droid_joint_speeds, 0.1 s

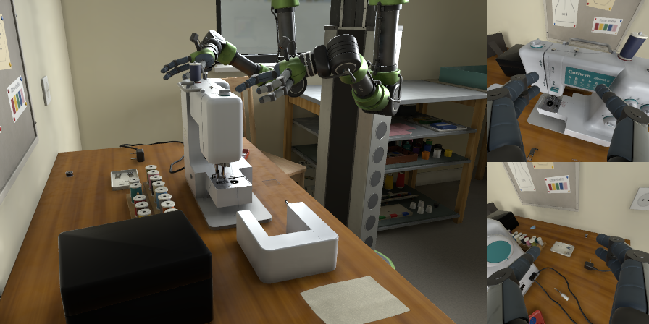R joints 16 -15 137 64 -79 51, 518 -190 274, 93 13 -34, 14 -99 0, 85, tips 0 -52 146, 12 51 147, -12 51 147. L joints 16 -15 137 64 -79 51, 520 191 275, 93 -13 -34, -14 -99 0, 86, tips 0 52 146, 12 -51 146, -12 -51 146. Torso joints 582. Base. Camera 1106 934 433, -57 -75 -34, -80 60 0

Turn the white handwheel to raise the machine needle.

[-0.03, 0.11, -0.16, -0.04, -0.17, -0.62, 0.32, 0.000, 0.000, 0.000, 0.000, 0.000, 0.000, 0.000, 0.000, 0.000, -0.02, 0.00, 0.00, -0.01, 0.01, 0.01, 0.32, 0.000, 0.000, 0.000, 0.000, 0.000, 0.000, 0.000, 0.000, 0.000, 0.000, 0.000, 0.000, 0.00]
